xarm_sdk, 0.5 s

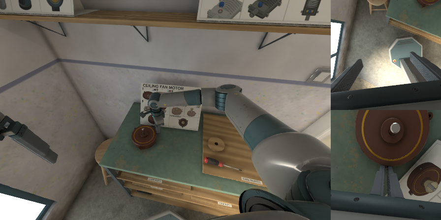R 627 -123 906, 0 0 -100, 100 6 0, 8. L 357 284 1277, 0 0 -100, 0 -100 0, 128. Base. Camera 134 -23 1592, 68 -21 -70, -29 -96 0
right.set_servo_cartesian([626.6, -122.6, 906.0, -179.9, 0.2, 93.5])
right.set_gripper_position(52)
left.set_servo_cartesian([356.5, 284.0, 1276.9, -180.0, 0.1, 0.0])
left.set_gripper_position(850)
base.move(0.0, 0.0, 0.0)

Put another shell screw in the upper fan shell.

right.set_servo_cartesian([621.6, -129.6, 924.6, -179.8, 0.3, 94.5])
right.set_gripper_position(198)
left.set_servo_cartesian([356.7, 284.0, 1276.8, -179.9, 0.0, 0.0])
base.move(0.1, 0.0, 0.0)
